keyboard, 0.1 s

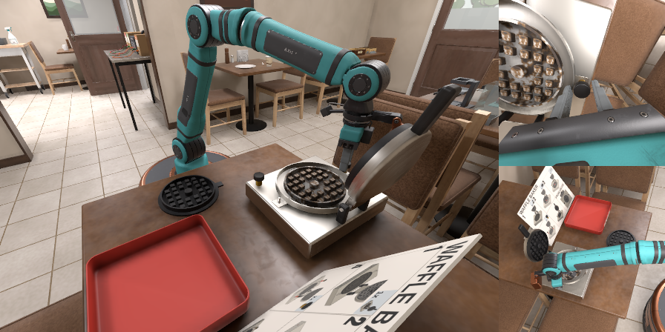R 268 349 553, 0 100 0, 53 0 85, 37. Camera 1200, -1 54 84, 100 2 0

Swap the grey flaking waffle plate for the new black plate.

> q11 x17
